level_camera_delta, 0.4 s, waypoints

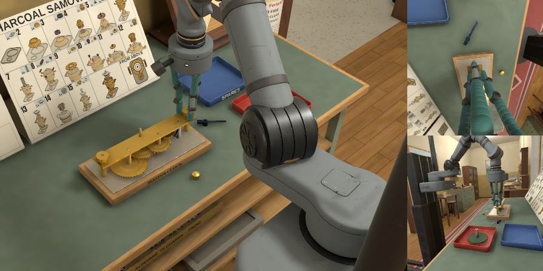R 11 917 1093, 0 100 0, 98 0 -17, 25. Base. Camera 1017, 4 67 74, 100 -5 0

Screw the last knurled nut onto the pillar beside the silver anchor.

R499500501500610500494 B500500500
